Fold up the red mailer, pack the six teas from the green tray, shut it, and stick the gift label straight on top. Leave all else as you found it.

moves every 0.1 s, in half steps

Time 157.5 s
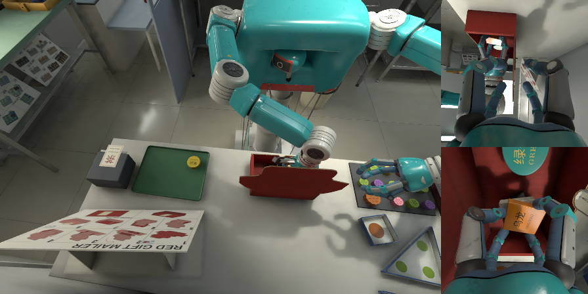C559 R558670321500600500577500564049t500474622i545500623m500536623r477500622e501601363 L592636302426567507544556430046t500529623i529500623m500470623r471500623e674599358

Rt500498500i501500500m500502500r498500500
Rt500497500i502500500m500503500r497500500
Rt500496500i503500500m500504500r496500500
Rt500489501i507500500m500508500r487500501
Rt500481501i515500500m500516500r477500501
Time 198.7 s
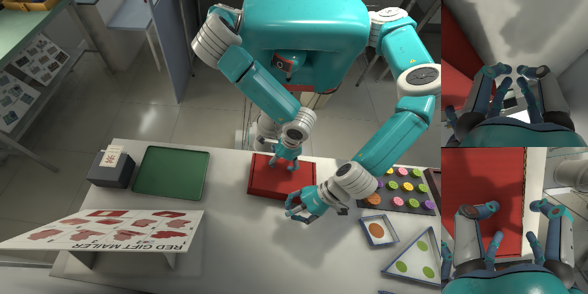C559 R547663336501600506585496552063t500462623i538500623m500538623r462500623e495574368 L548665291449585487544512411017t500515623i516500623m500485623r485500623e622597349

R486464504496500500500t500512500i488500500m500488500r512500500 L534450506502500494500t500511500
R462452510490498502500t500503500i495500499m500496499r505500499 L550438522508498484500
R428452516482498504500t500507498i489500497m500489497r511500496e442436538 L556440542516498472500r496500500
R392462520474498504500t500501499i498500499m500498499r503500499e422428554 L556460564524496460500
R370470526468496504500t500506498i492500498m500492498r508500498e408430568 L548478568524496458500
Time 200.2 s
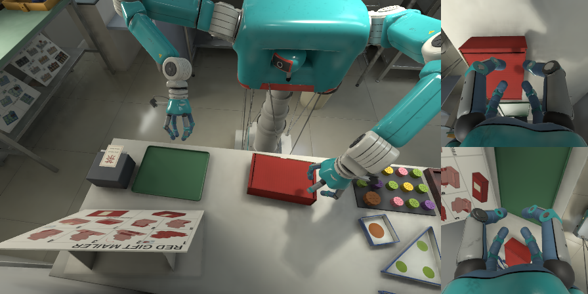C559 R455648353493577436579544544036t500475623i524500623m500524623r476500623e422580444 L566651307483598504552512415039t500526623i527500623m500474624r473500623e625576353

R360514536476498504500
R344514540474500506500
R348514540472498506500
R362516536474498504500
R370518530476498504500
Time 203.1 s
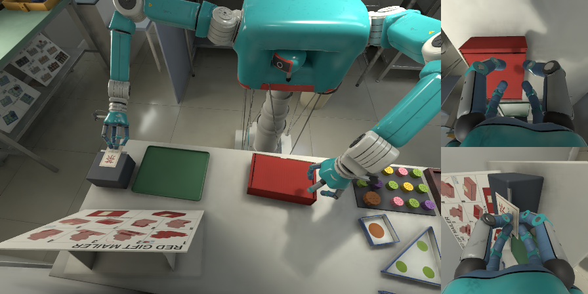C559 R394663354490550414574561527011t500488623i512500624m500513623r487500623e421586447 L566651307483598504552512415039t500526623i527500623m500474624r473500623e625576353

Rt500505500i494500500m500494500r506500500
Rt500505500i494500500m500494500r504500500
Rt500501499i496500498m500497498r504500498
Rt500504497i492500495m500492495r509500495
Rt500507495i488500492m500488492r514500492
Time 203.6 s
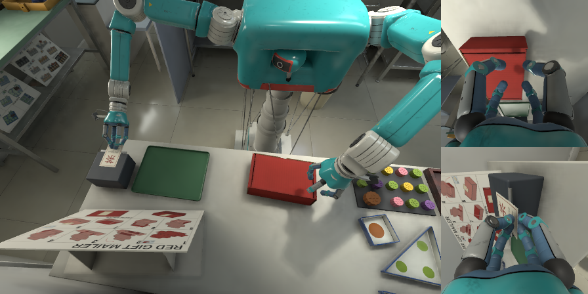C559 R394663354490550414574561527004t500491623i509500624m500509624r490500624e421586447 L566651307483598504552512415039t500526623i527500623m500474624r473500623e625576353

Rt500509495i486500491m500486492r516500491
Rm500488493
Ri488500493r515500491
hold
hold
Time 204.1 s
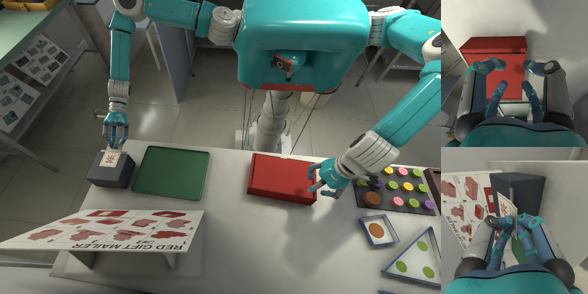C559 R394662353490549414574561527001t500493622i507500623m500507623r491500624e421586447 L566651307483598504552512415039t500526623i527500623m500474624r473500623e625576353

hold
hold
hold
hold
hold
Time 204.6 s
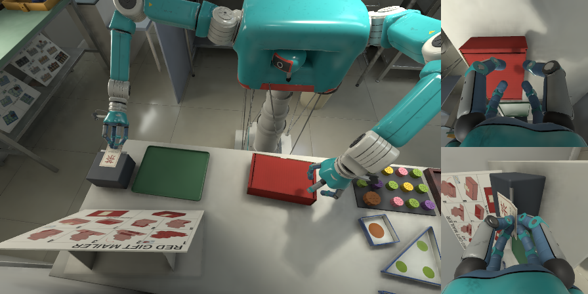C559 R394662353490549414574561527001t500493622i507500623m500507623r491500624e421586447 L566651307483598504552512415039t500526623i527500623m500474624r473500623e625576353

Re498504502
R498504504
hold
hold
hold
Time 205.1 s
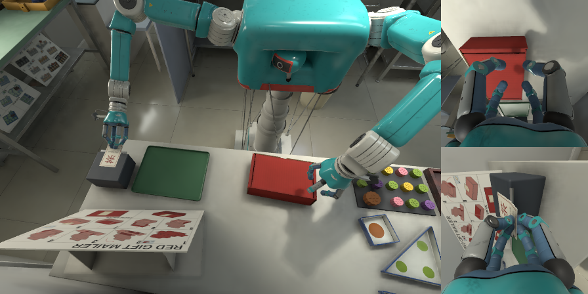C559 R394662353491549414574561527001t500493622i507500623m500507623r491500623e421586448 L566651307483598504552512415039t500526623i527500623m500474624r473500623e625576353

R498504504502502500500e498498496
Re498498498
Re498502500
Ri489499493m499489494r515499491e498502502
Ri489499493m499489494r515499491e498502502
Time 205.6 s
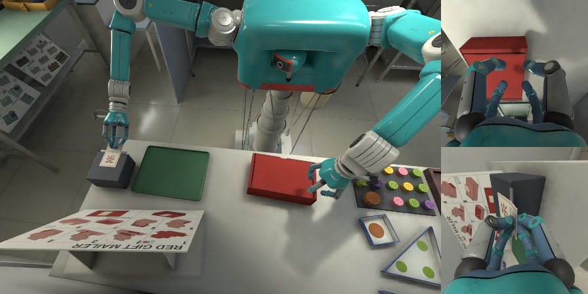C559 R394662353490549414574562526001t500493622i507500623m500507623r491500623e421586448 L566651307483598504552512415039t500526623i527500623m500474624r473500623e625576353

R498504506i489499493m499489494r515499491e498502500
Ri489499494m499489494r515499491e498502502
Ri489499494m499489494r515499491e498502500
Ri489499494m499489494r515499491e498502500
R496504506i489499494m498489494r515499491e498502502
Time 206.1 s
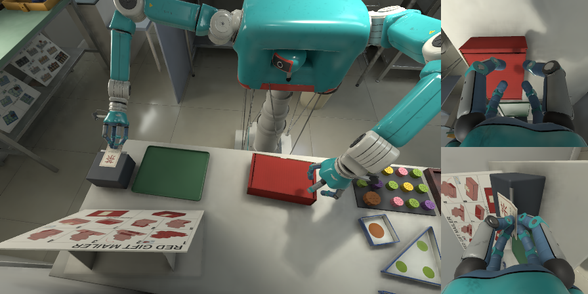C559 R394662353490549414574562527001t500493622i507500623m500508623r491500623e421586448 L566651307483598504552512415039t500526623i527500623m500474624r473500623e625576353

Ri489499494m498489494r515499491e498504502
Ri489499494m498489494r515499491e498504502
Ri489499494m498489494r515499491e498504502
Ri489499494m498489494r515499491e496530528
Ri489499494m498489494r515499491e494540536
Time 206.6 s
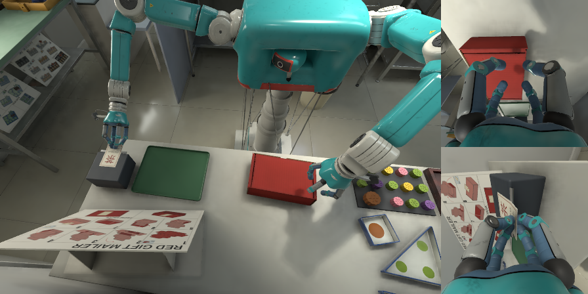C559 R394662353490549414574562527001t500493622i507500623m500508623r491500623e421587448 L566651307483598504552512415039t500526623i527500623m500474624r473500623e625576353

R496500508i489499494m498489494r515499491
R496492510i487500492m500487492r514500492e500512528
R494486512e504498526
R496478516e504496526
R496470516e504494528
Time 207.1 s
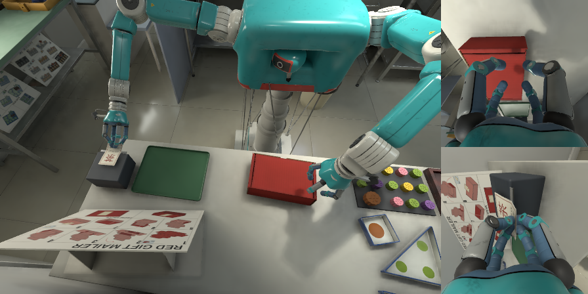C559 R395662354491550414574561527000t500494622i507500623m500507622r493500623e421589453 L566651307483598504552512415039t500526623i527500623m500474624r473500623e625576353

R498464512500500500500t500505497i490500494m500490494r510500494
R510466510t500504497i491500495m500492496r509500495
R534460504i492500496m500493497r508500496
R554462498500502500500
R568474492m500493496
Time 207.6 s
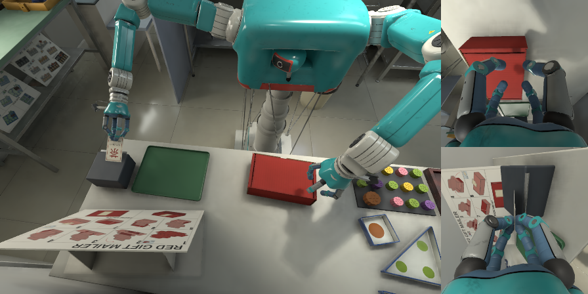C559 R401653355490550414574561527001t500493622i507500623m500507623r493500623e421590463 L566651307483598504552512415039t500526623i527500623m500474624r473500623e625576353

R576484488
R582490486
R606492480500502500500
R628490476
R630488476500502500500
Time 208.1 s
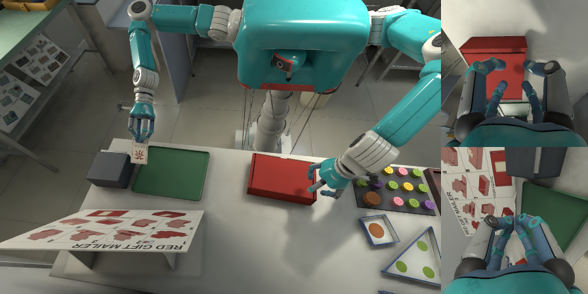C559 R427650350488550414575561526001t500493622i507500623m500507622r493500623e420609466 L566651307483598504552512415039t500526623i527500623m500474624r473500623e625576353

R626490478500502500500
R620490478i492499496r509499495
R612490478500502500500e502584418
R618490478e522632402
R628492476500502500500e540630376
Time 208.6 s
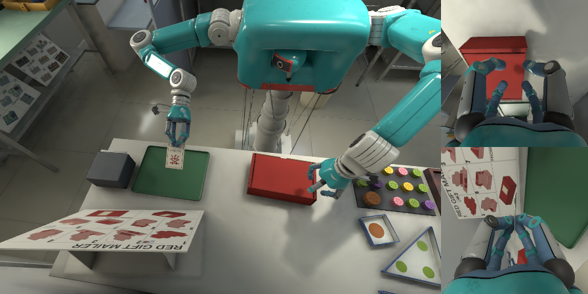C559 R459648344486550415575561524001t500493622i507500623m500507622r493500623e421630445 L566651307483598504552512415039t500526623i527500623m500474624r473500623e625576353

R632492476e560608358
R632494476500502500500e584598358
R630498478500502500500e600582364
R630498478500504500500i492499496r509499495e612558372
R634498478500504500500i492499496r509499495e628548384
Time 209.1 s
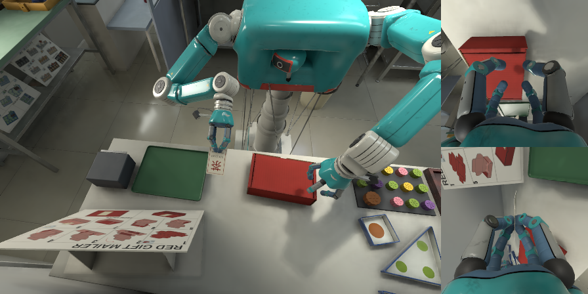C559 R495648337484550415576561521001t500493622i507500623m500507622r493500623e444653408 L566651307483598504552512415039t500526623i527500623m500474624r473500623e625576353

R636498478i492499496r509499495e634534400
R636502478500502500500i492499496r509499495 L498498502500500498500
R628502480i492498496r509499495 L494496504500500496500
R614504482500502500500i492498496r509499495 L488496508498500492500
R598506484i492498496m499494497r509498494 L474496512496498484500
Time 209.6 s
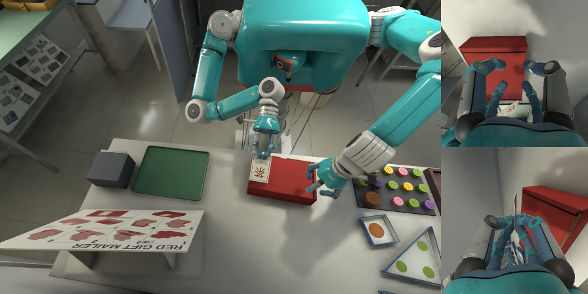C559 R529649331481550415576562519001t500493622i507500623m500507622r493500623e477657386 L565651307486599503552510415039t500526623i527500623m500474624r473500623e623576353

R582506486i492498496r510498494 L466496514494498480500
R556504490i492498496r509498495 L468496514494498480500
R532500494i492498496r509498495 L478498512496500486500
R514498498i492498496r509498495 L490498506498500492500
Ri492498496r510498495 L498496502
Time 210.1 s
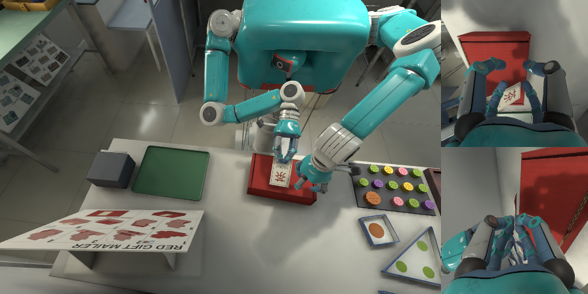C559 R543651328481550415576562519001t500493622i507500623m500507623r493500622e489656382 L559651310500600500554500416039t500526623i527500623m500474624r473500623e611576356

R500498502i492498496r510498495 L500496502500500500500
Ri492498496r510498494
Ri492498496r510498494
Ri492498496r510498494
R500502504i492498496r509498494 L498498502
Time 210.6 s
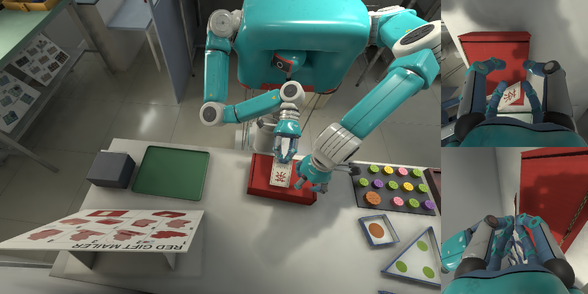C559 R543651328481550415576561520001t500493622i507500623m500507623r493500622e489656382 L559651310500600500554500416039t500526623i527500623m500474624r473500623e611576356

R498506506i492498496r510498494 L496498504
R498514508i492498496r510498494 L484500508
R498520508i492498495r510498494 L472500510
R498524510i492498495r510498494 L460502514
R498524510i492498496r510498494 L452504518
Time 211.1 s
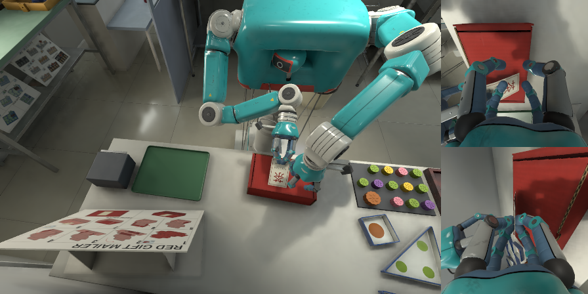C559 R542656330481550415576562519001t500493622i507500623m500507623r493500622e487659385 L553652312500600500554500416039t500526623i527500623m500474624r473500623e606578357

R500522510i493498496r510498494 L450506520
R502520510i493498496r510498494 L452506520
R502514508i492498496m499495497r510498494 L460512518
R502506504t500505497i493498496r510498494 L472518514e484528500
R500502504i493498496r510498494 L486524510e498528494
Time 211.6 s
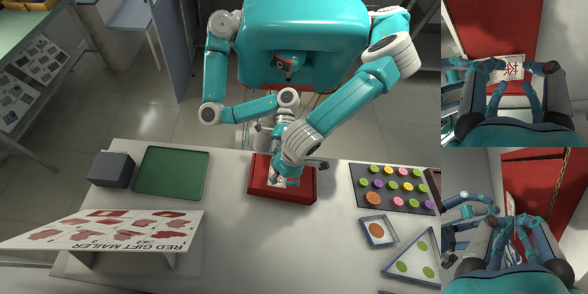C559 R542661331481550415576562519001t500493622i507500623m500508622r493500622e486661387 L542656316500600500554500416039t500526623i527500623m500474624r473500623e598584359

Ri493498496r510498494 L496526508e504520494
R500498502i493498496r510498494 L500526506
Ri493498496r510498494 L500522504
Ri493498496r510498494 L500516502
Ri492497496m500494497r508500496 L500512502
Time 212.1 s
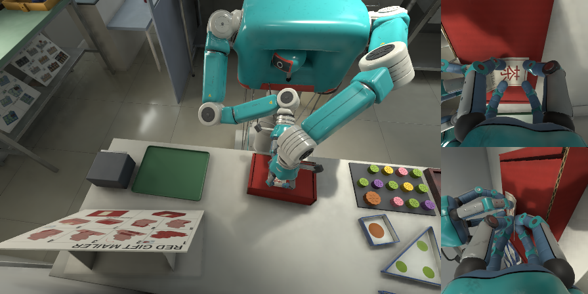C559 R542661331481550415576562520001t500493622i507500623m500508622r493500622e486661387 L541662317500600500554500416039t500526623i526500623m500474623r473500623e598589358

Rt500506497i491497496r509500495 Lm500499500
Ri490497495m499492496r510500494 L502508504
Rt500507496i489497494m499491496r512500493
Rt500508495i488497493m499490495 Lm500498501
Ri488497493m499490495r513500492 L500506502
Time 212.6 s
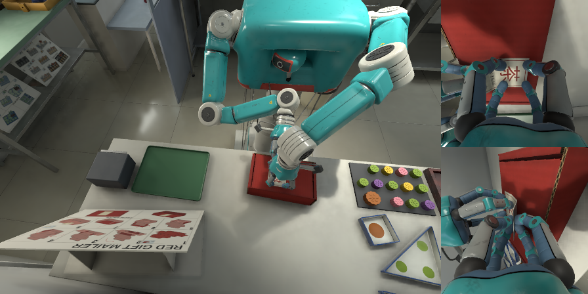C559 R542661331481550416576561520001t500493622i507500623m500507623r493500622e486661387 L541663317500600500554500416038t500526623i526500622m500475622r473500623e598589358

Rt500508496i488497493m499491495 Li502500501m500497501
Rt500507496i488497493m499491495
Ri488497493m499491495
R502496502i488497493m499491495e490480482 Li502500502
Ri488497493m499491495e480452460 Lm500496502
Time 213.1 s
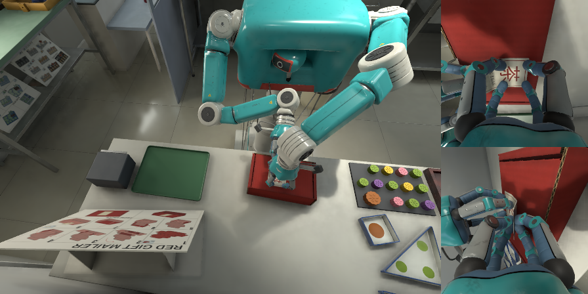C559 R543661331481550416576561520001t500493622i507500623m500507623r493500622e486660386 L541663317500600500554500416039t500526623i526500622m500474622r473500623e598589358

R500496502i488497493m499491495e476432450
Ri488497493m499491495e478426452 Li503500502
Ri488497493m499491495e484422454 Lm500496502
R500498502i488497493m499491495e490420456
R500498502502500500500i488497493m499491495e496418460
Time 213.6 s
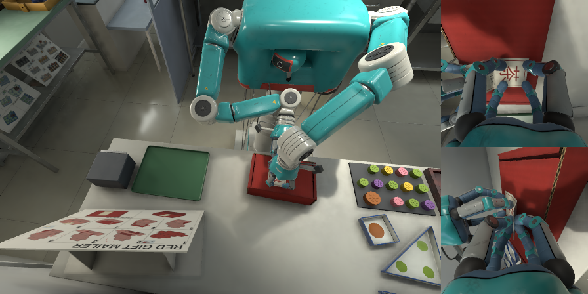C559 R543661331481549415577562519001t500493622i507500623m500507623r493500622e481640373 L541663317500600500554500416039t500526623i526500623m500474623r473500623e598589358

Ri488496493m499491495e502418466
Ri488496493m499491495e508416470 Li504500502m500495502
R498496502i488496493m499491495e514410472
Ri488496494m499491496e522414478
R498496502i488496494m499491496e526412482
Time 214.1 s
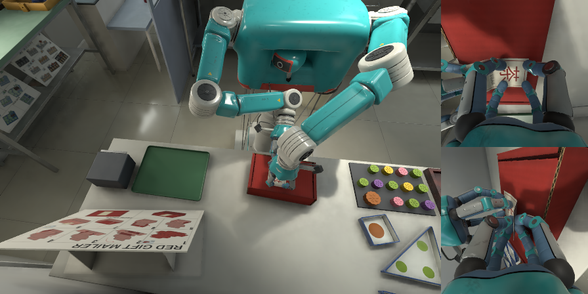C559 R543661331482550415577561519001t500493622i507500623m500507623r493500622e484617365 L541663317500600500554500416039t500526623i526500623m500474623r473500623e598589358

Ri489496494m499492496e534414488
R498498502i489496493m499492495r513499492e536412492 Li505500501m500495501
R496498500i489496493m499492495r513499492e544414498
Ri489496493m499492495r513499492e550416504 Lm500495501e502502500
Rt500506497i491497495m499493497r511499494e550424508
